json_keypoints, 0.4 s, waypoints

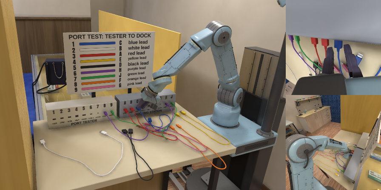R 581 -72 73, 41 -35 -84, -91 -20 -36, 21. Base. Camera 1057 973 599, -39 -84 -38, -91 41 5
{"arm": {"points": [531.6, -30.5, 174.3, 599.9, -68.3, 80.9, 562.6, -76.6, 66.0]}, "base": [0.0, 0.0, 0.000]}

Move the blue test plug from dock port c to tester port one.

{"arm": {"points": [489.7, -41.2, 160.1, 586.8, -61.9, 89.7, 557.0, -69.1, 62.5]}}
